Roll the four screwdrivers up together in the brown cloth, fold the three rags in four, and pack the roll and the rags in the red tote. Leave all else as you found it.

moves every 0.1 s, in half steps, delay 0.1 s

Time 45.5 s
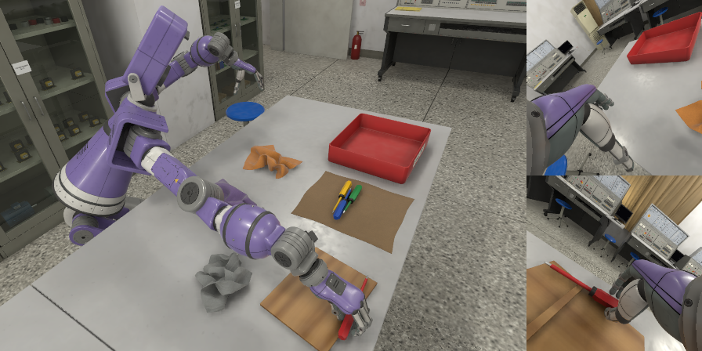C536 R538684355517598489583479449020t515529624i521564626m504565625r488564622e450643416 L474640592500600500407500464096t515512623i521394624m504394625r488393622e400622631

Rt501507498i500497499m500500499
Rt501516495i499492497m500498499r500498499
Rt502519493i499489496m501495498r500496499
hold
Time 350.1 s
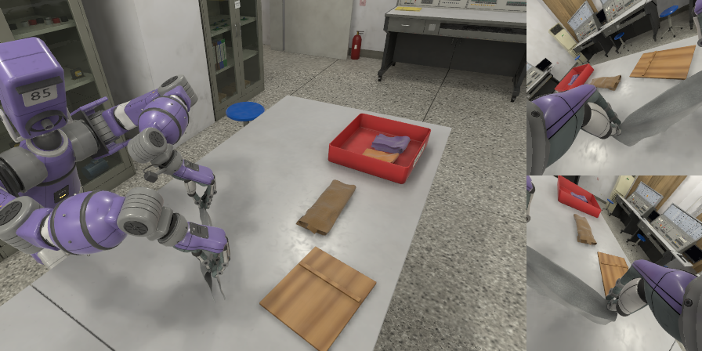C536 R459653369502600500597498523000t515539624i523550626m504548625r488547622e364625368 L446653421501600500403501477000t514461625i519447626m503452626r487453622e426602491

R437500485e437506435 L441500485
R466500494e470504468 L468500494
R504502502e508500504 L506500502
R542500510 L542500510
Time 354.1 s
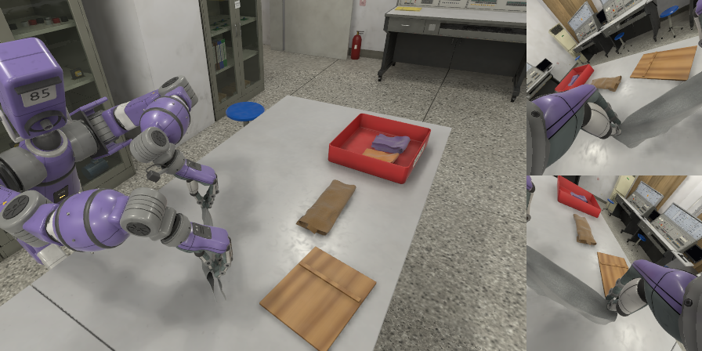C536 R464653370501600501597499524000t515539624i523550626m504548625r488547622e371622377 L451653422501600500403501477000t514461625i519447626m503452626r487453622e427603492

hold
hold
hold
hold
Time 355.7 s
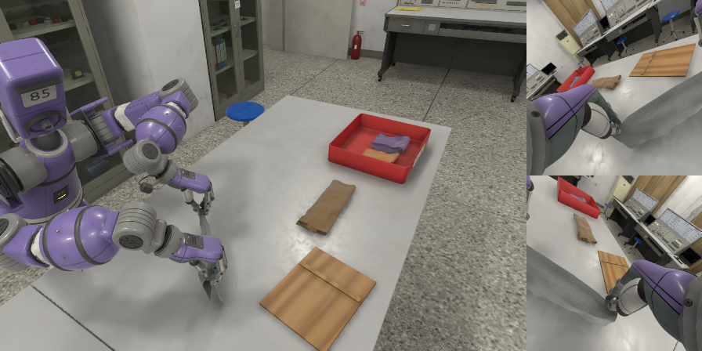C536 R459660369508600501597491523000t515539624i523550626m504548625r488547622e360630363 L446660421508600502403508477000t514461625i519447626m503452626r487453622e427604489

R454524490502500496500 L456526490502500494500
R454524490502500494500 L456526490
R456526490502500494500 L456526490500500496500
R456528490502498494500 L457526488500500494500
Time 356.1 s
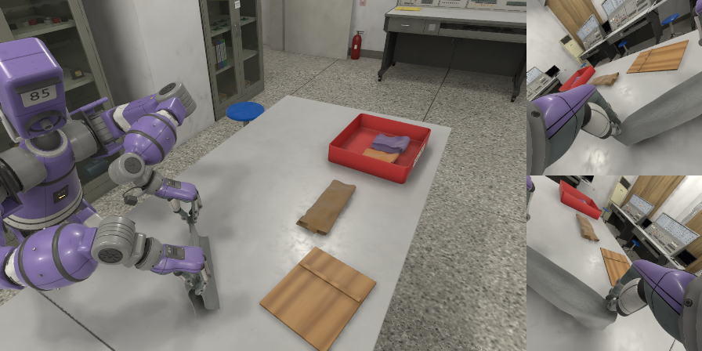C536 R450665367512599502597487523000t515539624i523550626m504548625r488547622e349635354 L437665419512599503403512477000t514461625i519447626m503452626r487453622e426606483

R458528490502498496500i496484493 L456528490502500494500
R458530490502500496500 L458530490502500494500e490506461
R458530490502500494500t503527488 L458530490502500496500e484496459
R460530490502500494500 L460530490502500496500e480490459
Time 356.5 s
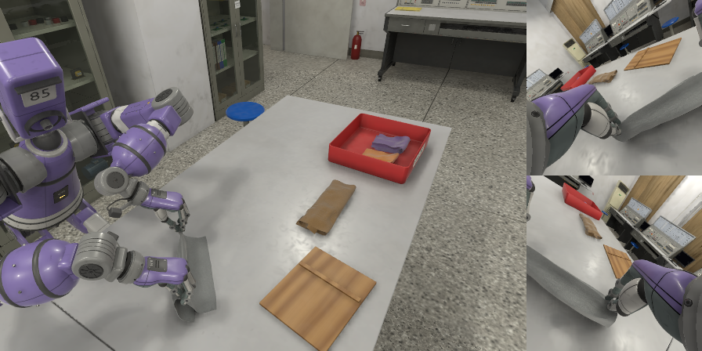C536 R442671365516599503596484523000t515539625i524549625m504548625r488547622e341639349 L430671417516599504404516477000t514461625i519447626m503452626r487453622e425607478

R462530490502500494500 L462528490502500494500e482494461
R464530492502500496500 L466528492e486506463
R470526493502500496500 L470526493500498496500
R474528493502500496500 L472528495500500496500
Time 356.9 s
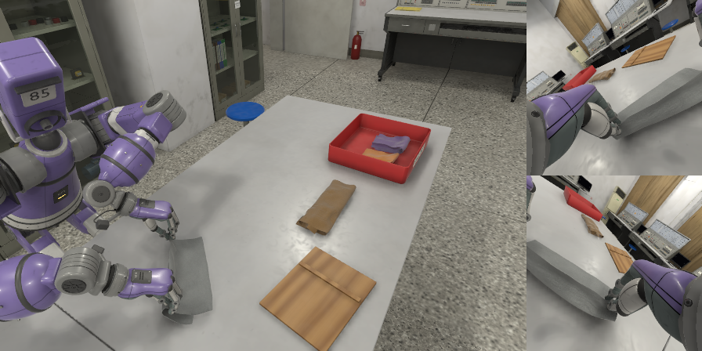C536 R434677363520598505595479523000t515539625i524549625m504548625r488547622e329644345 L422677415519598505405520477000t514461625i519447626m503452626r487453622e421607468

R474528493 L472528493502500496500
R474526495500500496500 L474526495502500496500
R476524495500500496500 L478522495500500496500
R482518495 L480518495500500496500
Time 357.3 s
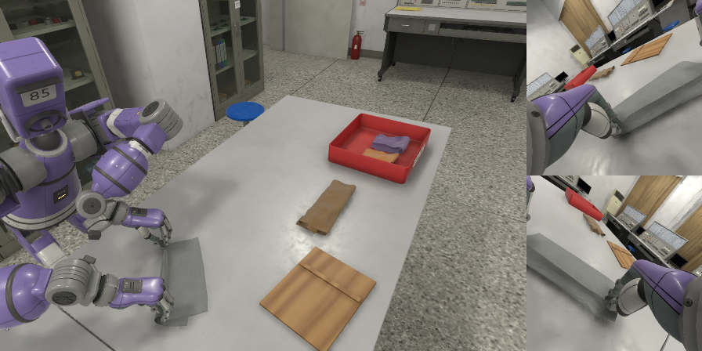C536 R430682362522597505595477523000t515539625i524549625m504548625r488547622e324646344 L417682414522597506405523477000t514461625i519447626m503452626r487453622e419610463

R490510498 L490510498
hold
L500502500
L500502500
R500500500500500498500 Lt504471487m502509495
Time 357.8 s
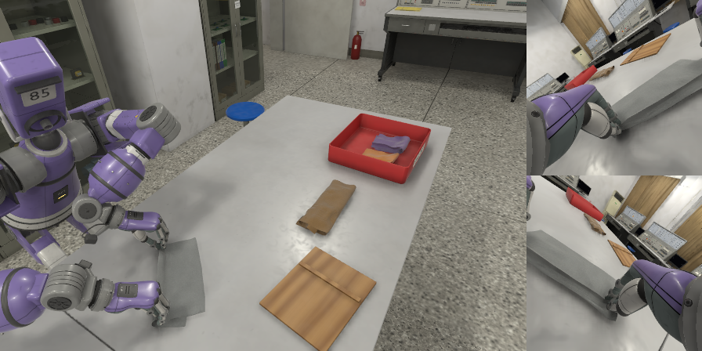C536 R428684362523597505594476523000t515539625i524549625m504548625r488547622e321648343 L415684414524597506406524477000t514461625i519447626m503452626r487453622e418612460

Rt502517493i496492496m500500498r499506500 Lt503481492i501509496m501501497r500494501
Rt500498498i497507500m500512500r500513501 Lt502501498i502490501m501488500r500487501
Rt500485500i498521501m500517501r500522500 Lt501516500i501488499m501477502r499478500
Rt501481501i498520500m500520501r500516500 Lt500520500i500482499m501481500r500485499
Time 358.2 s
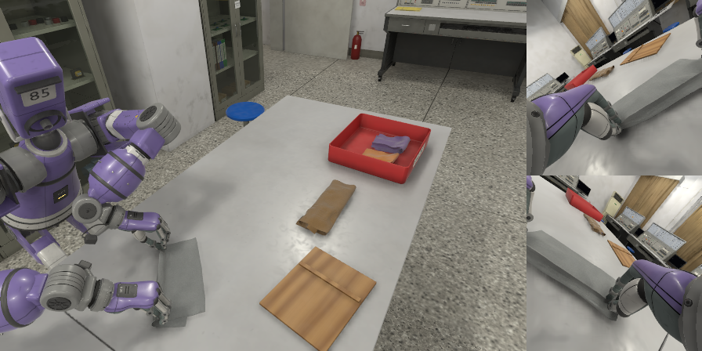C536 R428684362524597505594476523007t515536623i522557626m504559625r487560623e321648343 L415684414523597506406524477007t515462624i521440626m503440626r487440622e418612460

Ri499516499r501508499 Li500487499m501488499r501492499
Ri499506499r500505499 Lt500506500i500493500r501494500
Rt500498500i500501500
hold
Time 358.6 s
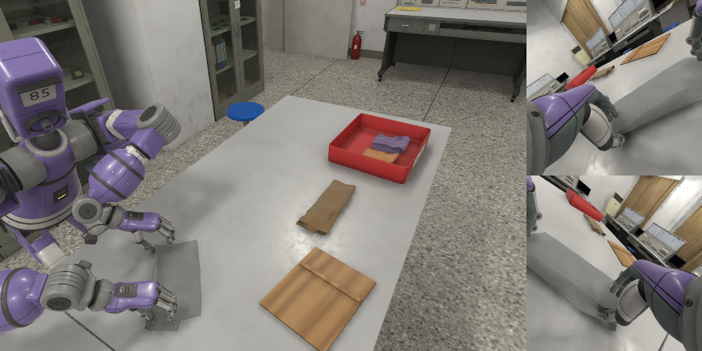C536 R428684362524597505594476523036t515522625i521572625m504572626r487571621e321648343 L415684414523597506406524477035t515478625i521428625m504428625r488429622e418612460

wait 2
R500498500 L498498500
R498494500500500502500 L498494500
R496488498t500501500 L496488498500500502500
R494484498500500504500 L496482498498500504500
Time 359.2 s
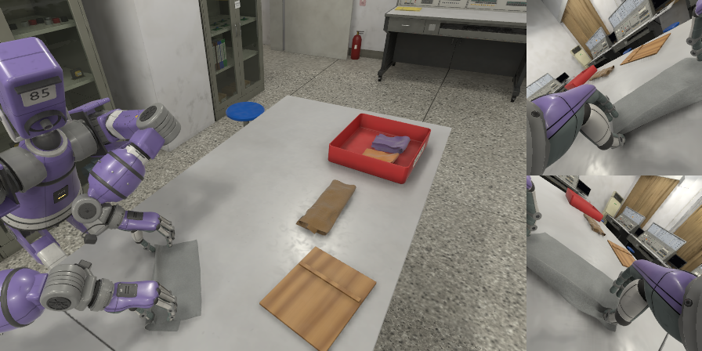C536 R428683362523597505594476523035t515522624i521571626m504572626r487572621e321647343 L415683414523597506406524477034t515478625i521428625m504428625r488428622e418612460

R498474500498500506500 L498474500498500506500
R506468502498500508500 L506470504498500508500
R524474509497502512500 L525476513497502512500e518480545
R543486514497502516500e565476515 L545488522497502516500e527486563
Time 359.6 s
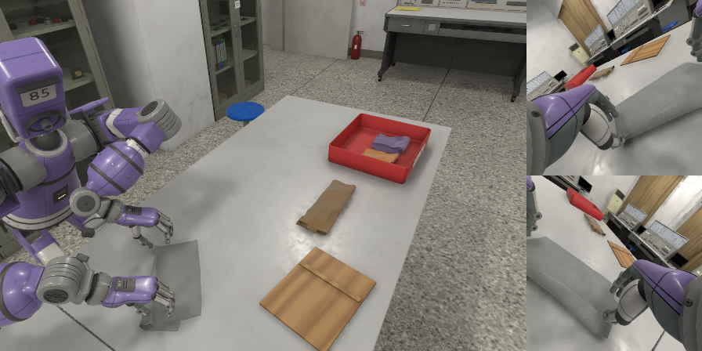C536 R428678362519598504595481523034t515522624i521571626m504572626r487572621e325644344 L415678414519598504405519477034t515478625i521428625m504428625r488428622e420608466

R557496519495502516500 L559496527497502516500
R559500517495502516500 L563500529495502516500
R553512517497502514500 L557510525497502514500
R547518516498502510500 L549518520498502510500
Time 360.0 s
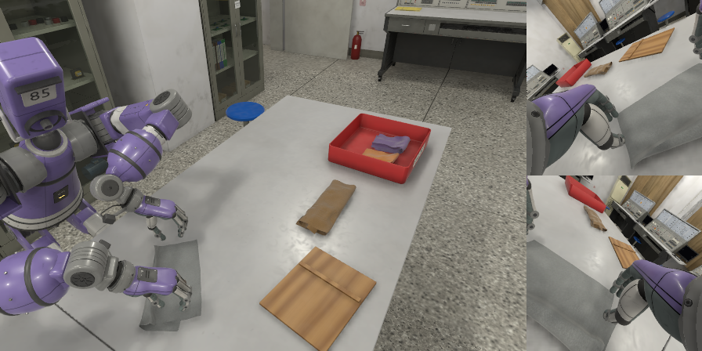C536 R438677365507600502597493522034t515522624i521571626m504572626r487572621e341641349 L426677419507600501403507478034t515478625i521428625m504428625r488428622e426609480

R537518512498502508500 L537518512498502508500
R528514507498500506500 L528514509498500506500
R514508505 L514508505
hold
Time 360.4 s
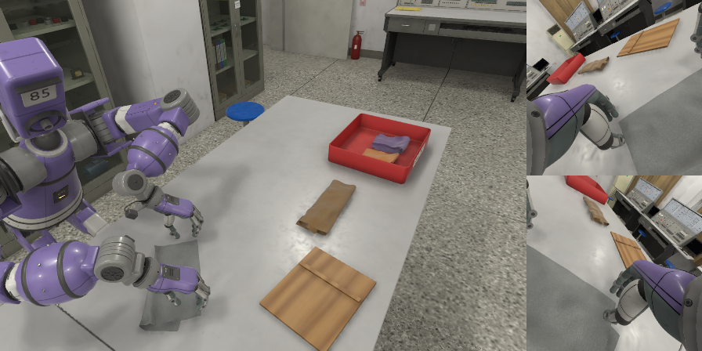C536 R445681367501600501598498521034t515522624i521571626m504572626r487572621e348641354 L434681422502600500402502479034t515478625i521428625m504428625r488428622e428611485

hold
R500500500 L500500500
L500502500
R500506496 L500506494
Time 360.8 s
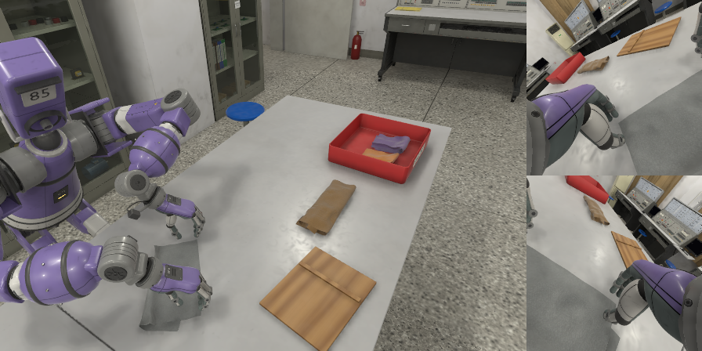C536 R446681367502600501598498521034t515522624i521571626m504572626r487572621e348641354 L434681422502600500402502479034t515478625i521428625m504428625r488428622e428611485

R498512492500502500500 L501512488500502500500
R497518490 L503518486
R496520492 L503520486500502502500
R498518494 L500518492e499504490
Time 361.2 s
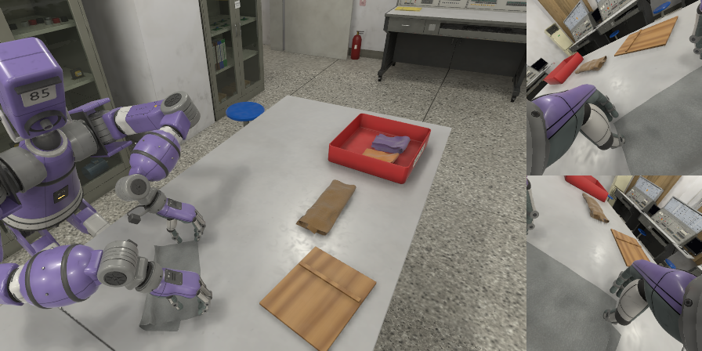C536 R445684366502600501598498521034t515522624i521571626m504572626r487572621e347642353 L434684419501600500402501480034t515478625i521428625m504428625r488428622e428613483

R500516496500502500500 L500514496
R500514498 L500512498
R500512500 L500512500
R500508500 L500508500
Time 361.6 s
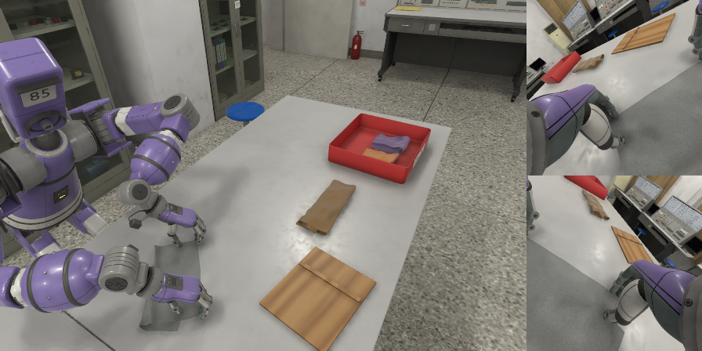C536 R445686365502600501598498520034t515522624i521571626m504572626r487572621e347644353 L434686419501600500402501480034t515478625i521428625m504428625r488428622e428614482

hold
Rt500499500 L502508500
hold
R500508500500500502500t500502500i500496500m500496500r500498500 Lt501497500i500503500m500502500r500503500
R500508500498500506500t500504500i500494500m500494500r500496500 L500506502500500504500t501494500i500505500m500505500r500506500
R500508498498500510500i500494500 L500506502500500508500
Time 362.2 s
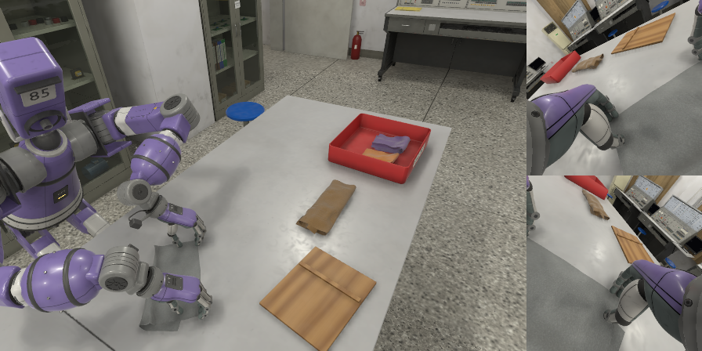C536 R445687365501600500598499520033t515523624i521571626m504571626r487571621e348644354 L434686419501600500402501480034t514478624i521429625m504428625r488428622e428614482

R498506498498500508500t500504501i500494500m500494500r500496500 L500506500500500508500t500495500i500505500m500505500r500506500
R496506498t500504500i500494500m500494500r500496500 L496506498t500495500i500505500m500505500r500506500
R494506498500500504500t500505500i500494500m500494500r500496500 L492506498500500504500t500495500m500505500r500506500
R492506498t500506500i500494500m500494500r500496500 L492506500t500495500i500505500m500505500r500506500
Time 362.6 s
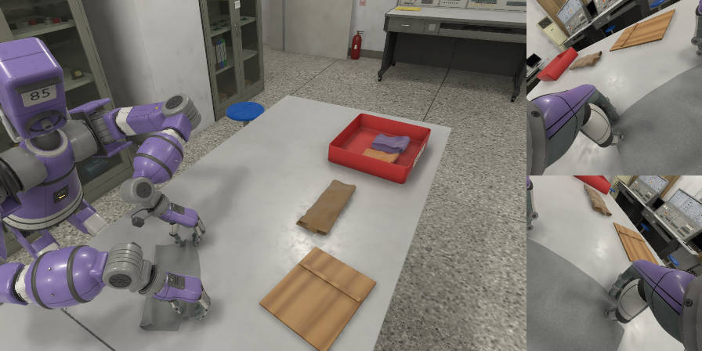C536 R444687365497600499598503520019t515528625i521562626m504562626r487565621e349643354 L434687419496600499402496480020t515471625i521436625m504436625r488437622e429615483

R494506498500500504500t500505500i500494500m500494500r500496500 L494506500500500504500t500495500i500505500m500505500r500506500
R494506498500500504500t500505500i500494500m500494500r500496500 L492506500500500504500t500495500i500505500m500505500r500506500
R494506498500500506500t500506500i500494500m500494500r500496500 L492506500500500506500t500495500i500505500m500505500r500506500
R494506498498500506500t500506500i500494500m500494500r500496500 L494506500500500506500t500495500i500505500m500505500r500506500
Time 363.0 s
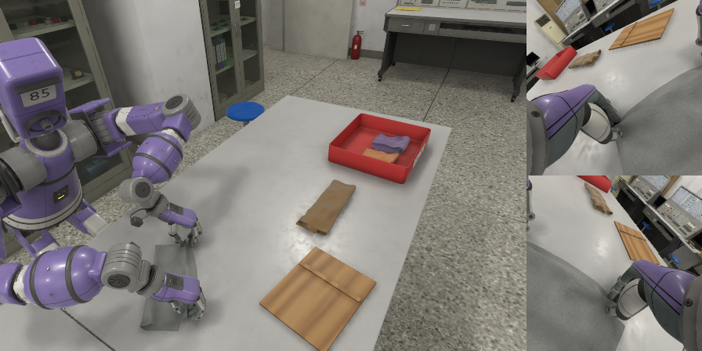C536 R443687365494600499598506520006t515533625i521554626m504555626r487560621e349642354 L432687418494600498402494480008t515465625i521441625m504442625r488445622e429615484

R494506498t500506500i500494499m500494500r500496500 L494506500t500495500i500505500m500505500r500506499
R494506500t500507499i500494498m500494499r500496500 L492506500t500495500i500505500m500505500r500506499
R494506498t500505499i500496499m500498499r500494500 L492506498t500494500i500505500m500505500
R494506498t501514495i499490496m501496497r500491500 L494504498t500493499i500506499m500505499
